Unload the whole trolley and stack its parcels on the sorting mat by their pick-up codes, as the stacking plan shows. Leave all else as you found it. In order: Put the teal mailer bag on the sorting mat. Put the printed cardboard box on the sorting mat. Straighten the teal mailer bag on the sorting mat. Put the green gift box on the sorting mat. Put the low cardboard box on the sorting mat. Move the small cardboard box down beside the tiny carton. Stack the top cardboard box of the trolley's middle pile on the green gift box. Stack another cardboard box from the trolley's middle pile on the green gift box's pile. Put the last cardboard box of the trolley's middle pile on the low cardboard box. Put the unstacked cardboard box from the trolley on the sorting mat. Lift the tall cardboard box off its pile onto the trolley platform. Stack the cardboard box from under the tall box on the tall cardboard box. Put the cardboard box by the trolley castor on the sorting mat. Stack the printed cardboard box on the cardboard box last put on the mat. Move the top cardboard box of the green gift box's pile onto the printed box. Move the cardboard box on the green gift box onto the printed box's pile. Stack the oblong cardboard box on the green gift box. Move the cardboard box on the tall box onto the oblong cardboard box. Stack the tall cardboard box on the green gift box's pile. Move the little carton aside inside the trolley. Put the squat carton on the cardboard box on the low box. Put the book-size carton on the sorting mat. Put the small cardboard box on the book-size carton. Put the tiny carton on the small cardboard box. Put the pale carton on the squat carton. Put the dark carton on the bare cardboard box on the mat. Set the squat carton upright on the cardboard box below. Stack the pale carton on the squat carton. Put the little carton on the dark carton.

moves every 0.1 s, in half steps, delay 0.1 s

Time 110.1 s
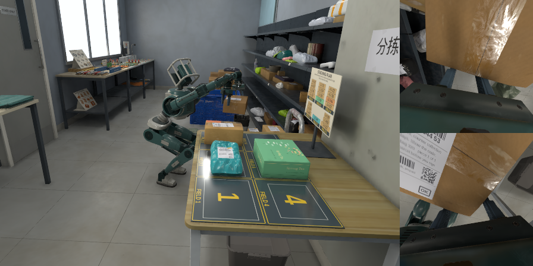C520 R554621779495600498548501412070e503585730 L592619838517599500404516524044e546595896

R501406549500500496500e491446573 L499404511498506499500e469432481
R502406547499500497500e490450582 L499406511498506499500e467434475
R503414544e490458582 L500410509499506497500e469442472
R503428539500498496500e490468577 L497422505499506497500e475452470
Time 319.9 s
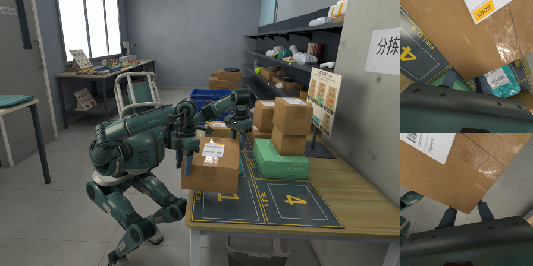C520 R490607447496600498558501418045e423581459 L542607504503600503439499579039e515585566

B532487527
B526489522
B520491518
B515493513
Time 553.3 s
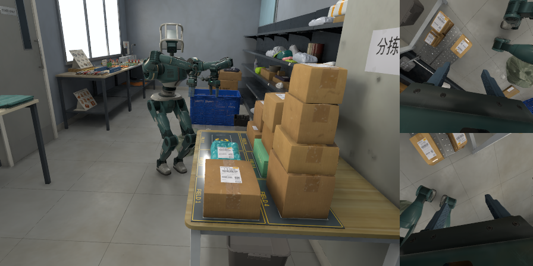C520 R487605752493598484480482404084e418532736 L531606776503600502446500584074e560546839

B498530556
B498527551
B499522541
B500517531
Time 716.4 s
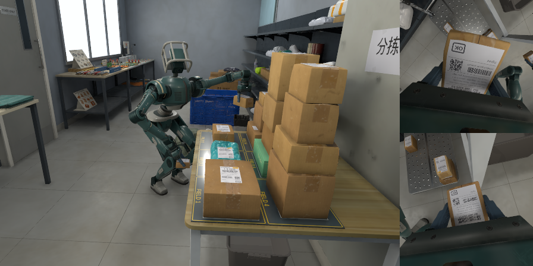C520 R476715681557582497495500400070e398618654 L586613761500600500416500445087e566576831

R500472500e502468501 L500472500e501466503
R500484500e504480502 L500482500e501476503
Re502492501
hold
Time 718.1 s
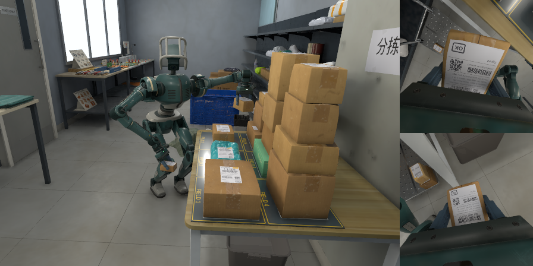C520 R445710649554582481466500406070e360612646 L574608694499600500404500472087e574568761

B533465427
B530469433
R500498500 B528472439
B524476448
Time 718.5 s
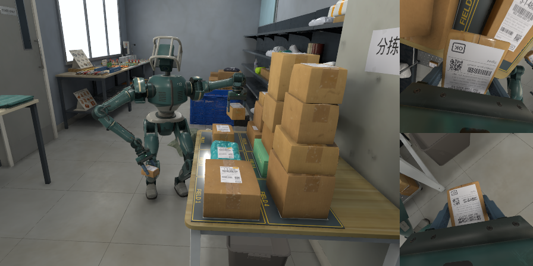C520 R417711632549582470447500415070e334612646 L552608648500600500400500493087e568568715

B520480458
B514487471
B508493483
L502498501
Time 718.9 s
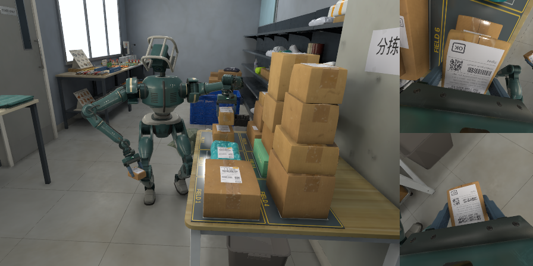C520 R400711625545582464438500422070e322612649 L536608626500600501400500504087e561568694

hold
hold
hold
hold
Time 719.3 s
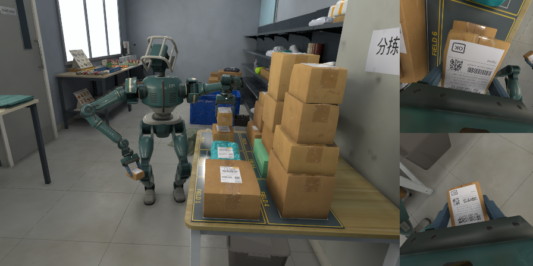C520 R400710625545582464437500422070e322612649 L536608625500600500400500504087e561568694

L500506500
L498516499
L498522499
L498524499
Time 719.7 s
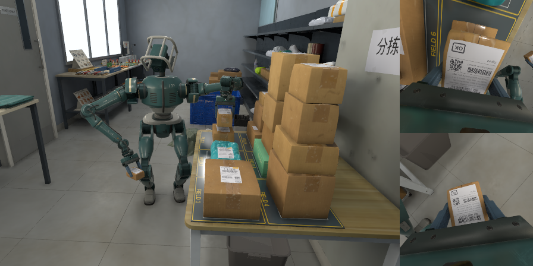C520 R400710625545582464437500422070e322612649 L536611625500600500400500505087e562569694

L498524499
L500524500
L500520500
L500516500
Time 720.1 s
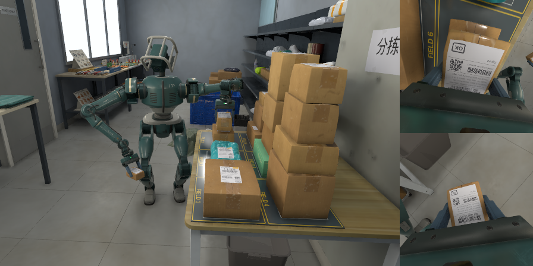C520 R400710625545582464437500422070e322612649 L536616625500600500400500505087e562571694

L500510500
L500506500
L500504500
hold
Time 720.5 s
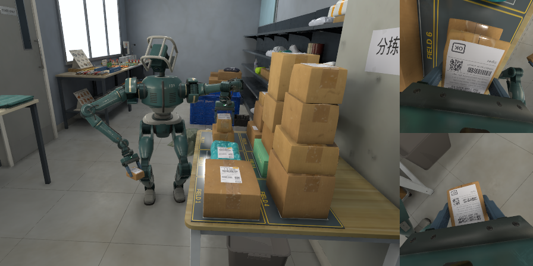C520 R400710625545582464437500422070e322612649 L536617625500600500400500504087e562572695

hold
L500500500500500500500
hold
hold
hold
L500500500500500500523
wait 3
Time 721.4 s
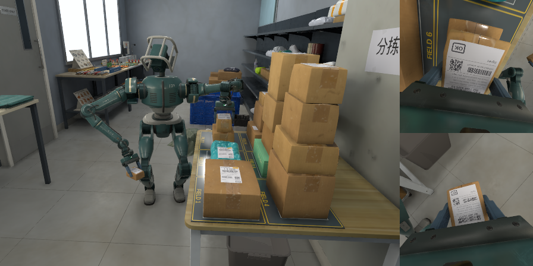C520 R400710625545582464437500422070e322612649 L536617625500600500400500504096e562572695

hold
hold
R500494500 L500496500
R500482500 L502486501
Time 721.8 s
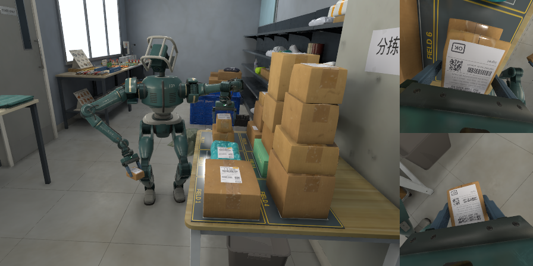C520 R400710625545582464437500422070e322612649 L536617625500600500400500504110e562572695

R502466501 L502472501
R502446501500502500500 L500456500
R503432499500508500500 L500446500
R505420494500514500500 L499448502
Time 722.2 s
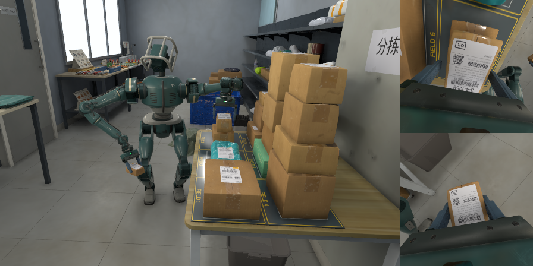C520 R400699625544582463435500424070e318605650 L536608625500600500400500505110e562569694

R507414490500520500500 L500460500502502501500
R509416486500526500500 L500474500
R510418485500532500500 L500484500500500500500
R510418485500534500500 L500488500
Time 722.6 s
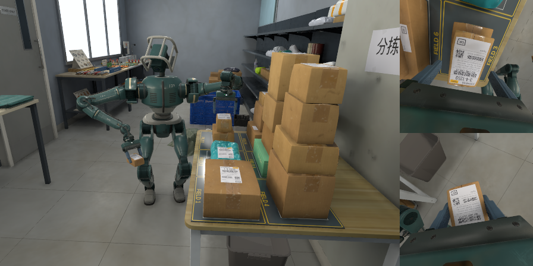C520 R402680622536582455422500438070e316599651 L536602625500600500400500505110e561567693

R510418485500534500500 L500488500
R510418485500532500500 L500488500
R510420485500532500500 L500490500
R509420486499534502500 L500490500
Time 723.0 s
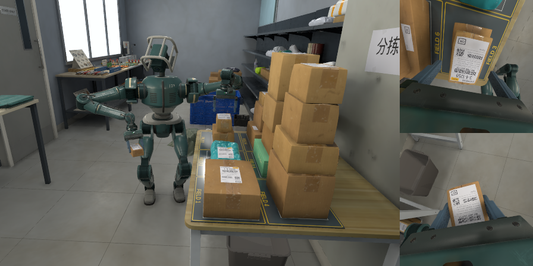C520 R404662618524582448409501460070e319595647 L536599625500600500400500505110e560566693

R509418486499534502500e535470459 L501488498
R510418485500534500500e537466460 L501488498
R507424486500532500500e537466465 L500490500
R508430488499528502500e538464467 L499492502e500500500
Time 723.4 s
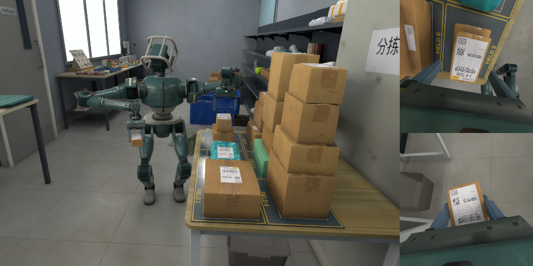C520 R406644615510582444401501484070e326588639 L536597625500600500400500505110e560565692

R507440490499524502500e535466473 L500492500e497492501
R504456491500518500500e528470483 L500496500
R503472495500512500500e519476489 L500496500
R501488498e506486496
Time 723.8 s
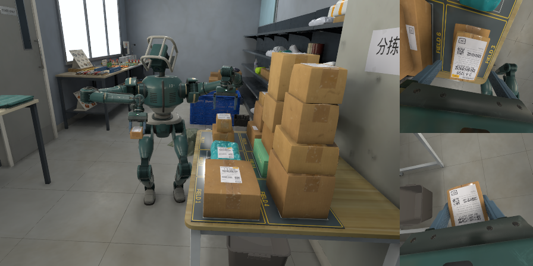C520 R407635614502582443400500498070e331583635 L536595625500600500400500505110e560564692

hold
hold
hold
B500500502
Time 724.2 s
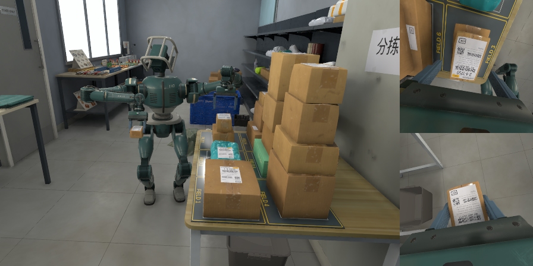C520 R407634614501582443400500499070e332581634 L536595625500600500400500505110e559564692

B499501508
B497502518
B495503530
B493505541
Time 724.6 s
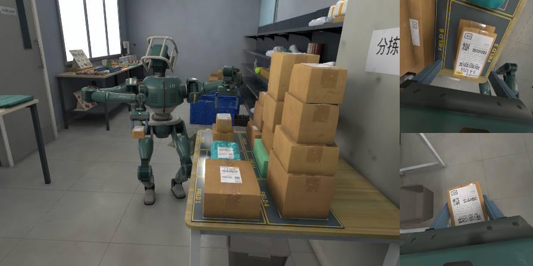C520 R413634614504582443400500493070e337581630 L541595632500600500400500500110e561564700

B492506549
B491506557
B489506565
B488507571
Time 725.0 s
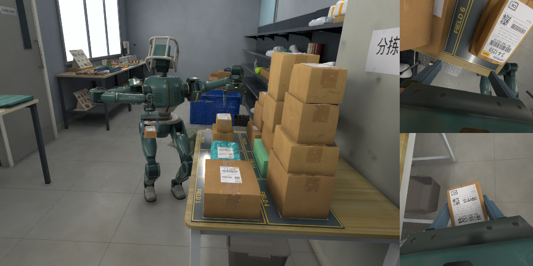C520 R433634617514582445403500476070e356581620 L556596656500600500401500483110e564564727

B488508574
B488508577
B488508578
B487508578
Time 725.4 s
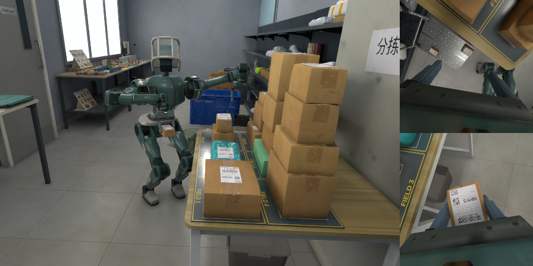C520 R459634626526582449411500455070e383581611 L570595693500600500408500460110e561564764

B487508575
B488508571
B490507567
B491506559
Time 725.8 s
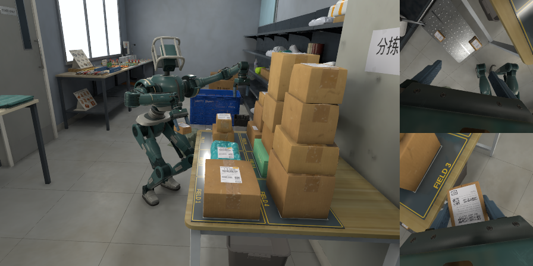C520 R481634641537582456423500436070e410581609 L575596731500600500419500441110e551564798

B492505551
B493505543
B495504533
B496502522
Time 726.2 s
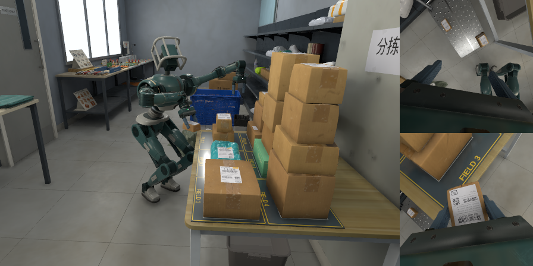C520 R493634652542582461432500426070e427581611 L573596753500600500428500431110e540564816

B498501511
hold
hold
hold
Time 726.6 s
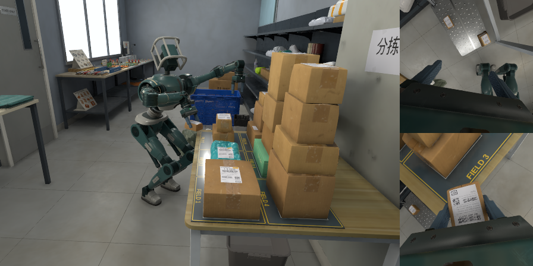C520 R494634653543582462434500425070e429581612 L573596756500600500429500430110e539564819

hold
hold
R500486500
R500468500
R500446500
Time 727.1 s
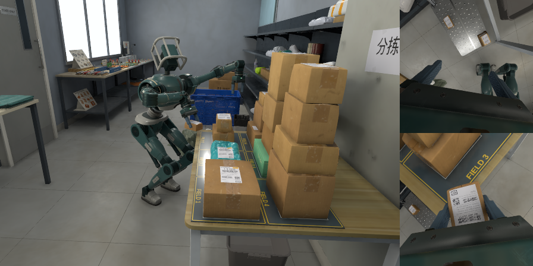C520 R494632653543582462434500425070e429580612 L573595756500600500429500430110e539564819

R500428500
R500412500
R501406498e489448508
R504404497
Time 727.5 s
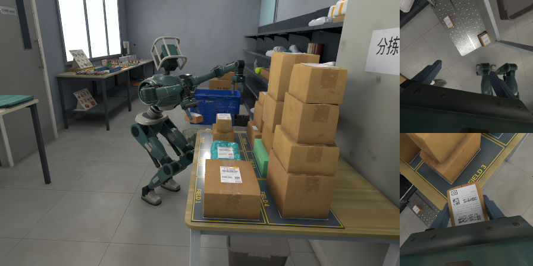C520 R494615653543582463434501425070e426570613 L573596756500600500429500430110e539564819

R507410495500504500500
R518424486500510500500
R528446478498518499500
R542470467498526499500
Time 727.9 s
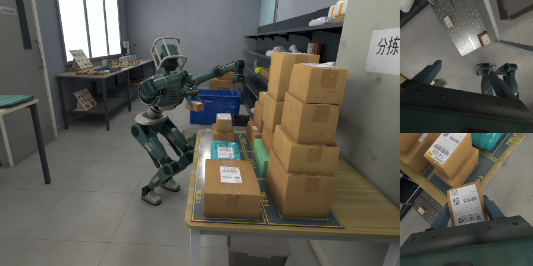C520 R496599652542582462431501427070e427564614 L573595756500600500429500430110e539564819

R554486462500530500500e538476518
R558498457500534500500e538470523
R559500455498536499500e542478523
R562500454498536499500e550494522
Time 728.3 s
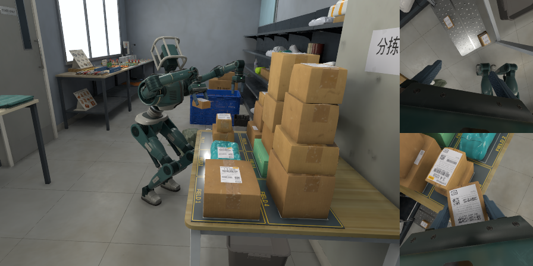C520 R508595642530582452415500447070e438558620 L573595756500600500429500430110e539564819

R562502454498534499500e549486528
R561504456498534499500e548478534
R561500456499536497500e553486537
R561502456499536497500e560500538
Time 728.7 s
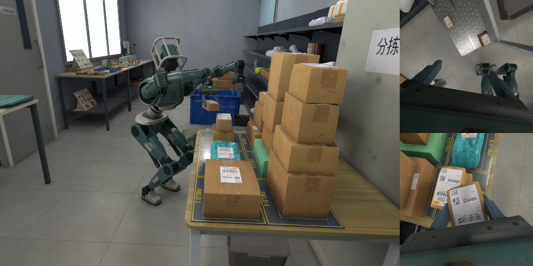C520 R522595633515582445404499472070e449555627 L573595756500600500429500430110e539564819

R561504456501534498500
R554506462500530500500
R544512468498526499500
R530520479498518499500
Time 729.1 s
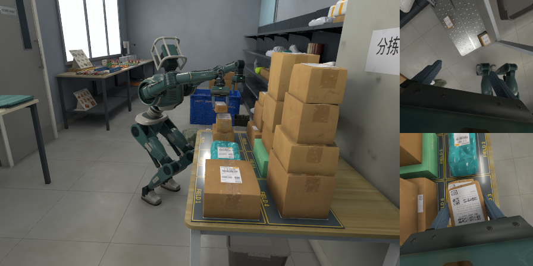C520 R533596625503583444400499494070e459557633 L573595756500600500429500430110e539564819

R519524487498510499500
R510524494
R504522497
R500516500
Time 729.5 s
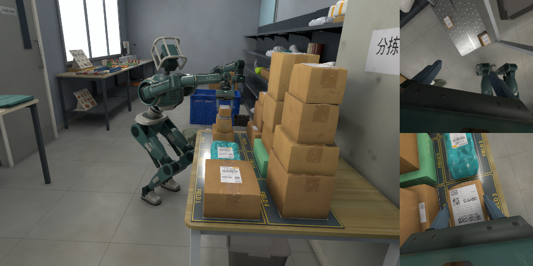C520 R537601622498582443400500503070e465561636 L573595756500600500429500430110e539564819

R500510500
R500506500
hold
hold
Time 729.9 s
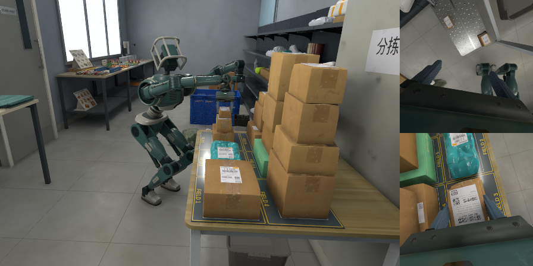C520 R537603621498582443400500503070e465561636 L573596756500600500429500430110e539564819

R500500500500500500500
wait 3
R500502500500500500530
hold
hold
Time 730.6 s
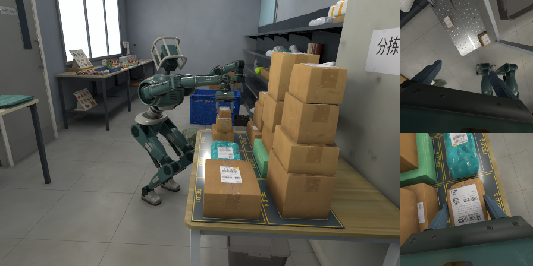C520 R537603622499582443400500503080e465561636 L573595756500600500429500429110e539565819

hold
hold
hold
R500494500 L500494500
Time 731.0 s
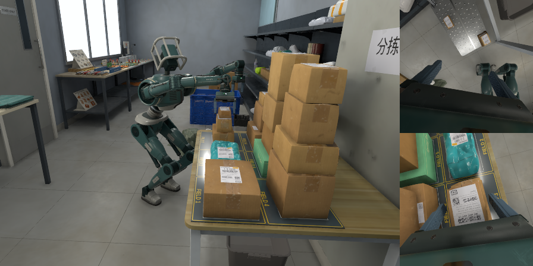C520 R537603621498582443400500503100e465562636 L573595756500600500429500429110e539565819

R500482500 L500482500
R499468502 L500470500
R499456502 L498470499499498497500
R496450503502500501500 L498484499499494497500
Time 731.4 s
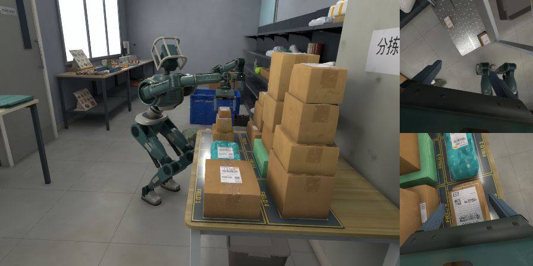C520 R537596621499582443400500503100e464559637 L573590756501600500430500429110e539563818

R494456504 L498514499498490495500
R493464505 L498546499497488492500
R490476506 L497576501498486490500
R488484507 L495594502496484489500
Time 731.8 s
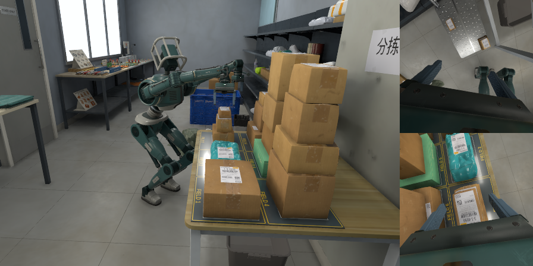C520 R535588623498582443400500503100e464556638 L572599756506600499436503423110e538567822

R486488506e487482498 L494602499496482489500e489534532
R488488507e488476503 L496602500496482489500e489530528
R488488507e488480503 L495602502497484488500e493532523
R488488507e488482501 L495602502497484488500e493532519
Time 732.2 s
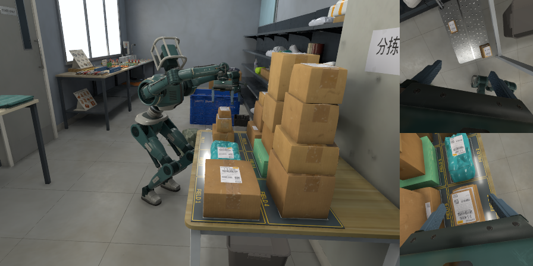C520 R533586624498582443400500503100e462553638 L571619756514599497446505416110e536572826

R488488507e488482501 L496600500496484489500e496530513
R488488507e490482502 L496602500494482488500e498528508
R488488507e489484504 L495602502494482488500e503526504
R488488507e489484504 L495598502496484489500
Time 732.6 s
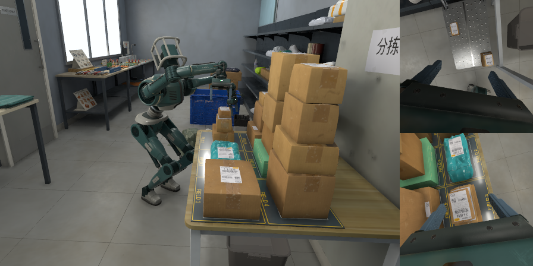C520 R530583626498582443400500503100e458548639 L570644756524597497460507409110e536580829

R488490507e489482504 L496586500498486490500
R491492505e491484505 L496572500497488492500
R494494504e495486506 L497552501496492494500
R496496503e497490505 L497534501498496495500
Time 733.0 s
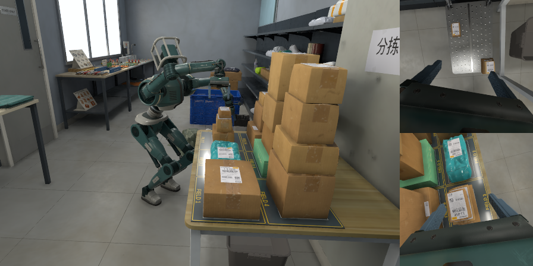C520 R528581627498582443400500503100e456544640 L569660756530595498469507405110e537584827

L500512500499498497500
L500504500
hold
hold
hold
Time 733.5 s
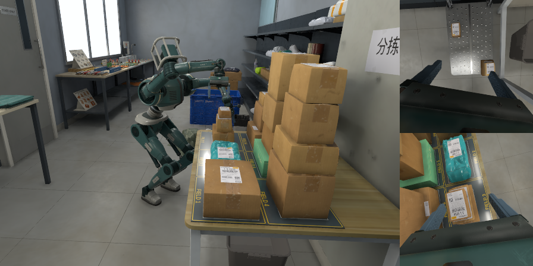C520 R528581627498582443400500503100e456544640 L569662756531595497470507405110e538585827

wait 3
B500499499
B499495495
B498488488
R498502499 B496480481
L498498499 B495474475
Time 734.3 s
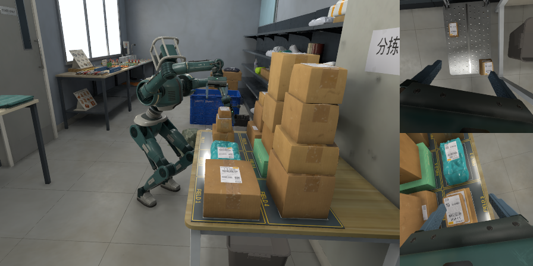C520 R521581621496582443400500507100e449544636 L566662748530595496467507406110e537585820

R498500499 B494470471
B494468469
B494468468
B494469469
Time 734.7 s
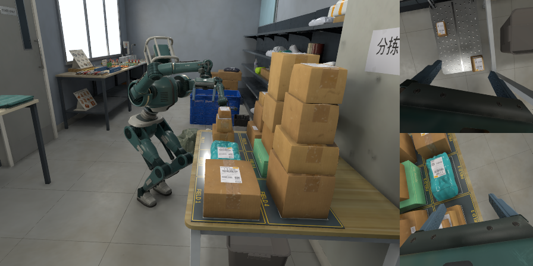C520 R499581603491582444401500516100e429544624 L556662726530595494458507410110e534585800

B495471471
B495475475
B496481481
B498488488
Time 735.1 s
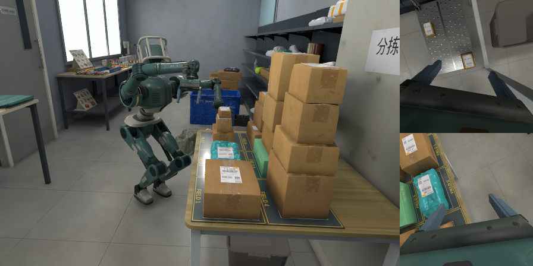C520 R480581590487582445403500523100e412544617 L547662708530595491451507413110e530585784

B500495495
hold
hold
hold
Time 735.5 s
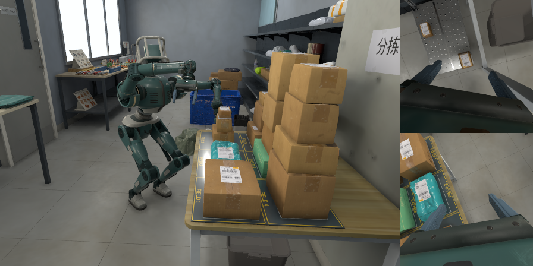C520 R478581589486582445403500524100e411544616 L546662706529595491450507413110e530585782

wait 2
R500508500e500508500 L500508500e500508500
R500524500e500524500 L500524500e500524500
R500540500e500538500 L500540500e500538500
R500550500e499546497 L500550500e501544498
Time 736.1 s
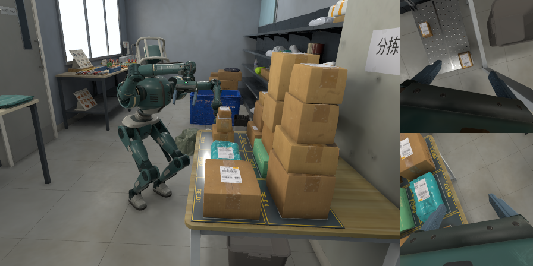C520 R478583588486582445403500524100e411546616 L546665706529595491450507413110e530587782

R500552500e499546497 L500552500e501546498
R500546500e501544498 L500546500e500544500
R500540500e500540500 L500540500e500540500
R500538500e500540500 L500540500e500540500
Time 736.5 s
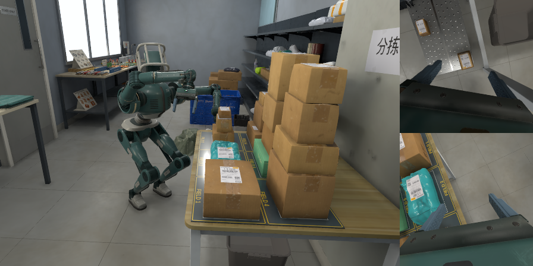C520 R478595589486582445403500524100e410558615 L546676706529595491450507413110e530599781

R500532500e501538503 L500534500e499538502
R500518500e500528504 L500518500e498528504
hold
hold
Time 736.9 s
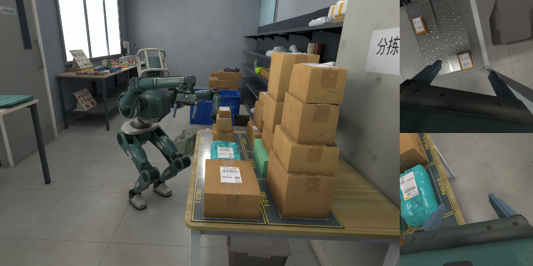C520 R478601588486582445403500524100e411564616 L546682706529595491450507413110e530605782

R500502500
hold
L500502500
R497500501 L500510500500498500500
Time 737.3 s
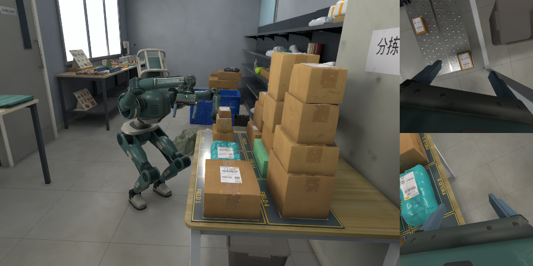C520 R478601588486582445403500524100e411564616 L546682706529595491450507413110e530605782

R495500506 L498522499499496497500
R490500511 L497542501496492494500
R484500515e484488501 L496562503495488491500
R481500517e480478506 L495578502495484491500
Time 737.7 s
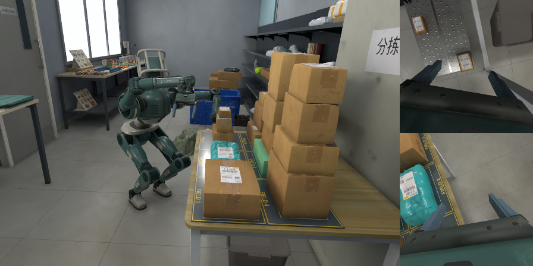C520 R477601590486582445403500524100e408563616 L545689706533594491455507411110e531608779

R477500520e478478505 L495590502494482490500
R476502522 L494596504493482488500
R475502524e479486503 L494598504493480488500
R475500524e478478509 L494598504493480488500
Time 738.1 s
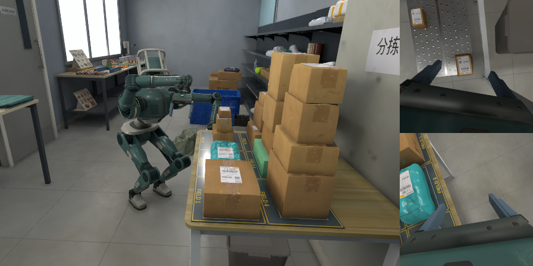C520 R472601594487582445403500524100e405560616 L545706706540591492466507406110e533614773

R475500524e480478510 L494594504493480488500
R476500522 L491594505493482488500
R476500522 L491596505492482489500
R478500523 L494590504494482490500e481566457
